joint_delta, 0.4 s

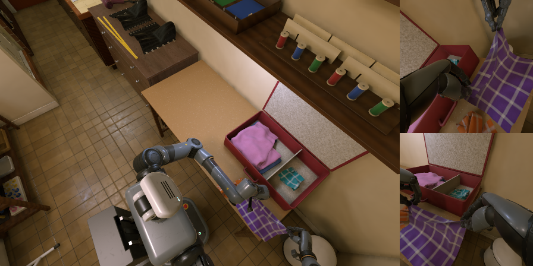R joints 14 90 -41 92 -33 35 142, 530 -339 148, -7 50 -86, 97 23 5, 0, tips 17 41 124, 24 51 125, 6 45 124, -14 43 56. L joints 50 18 -66 104 22 -82 62, 500 -135 129, -2 0 -100, -91 41 2, 0, tips 17 -40 124, 25 -58 123, 6 -49 125, -14 -43 56. Torso joints 658. Base. Camera 132 -132 1218, 24 40 -88, 86 -51 0

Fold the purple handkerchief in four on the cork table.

R545446467449468500503500t505536481i498480490m500486490r500500500 L497498497454497544486500t505466482i499512495m500518489r500500500 B500500500
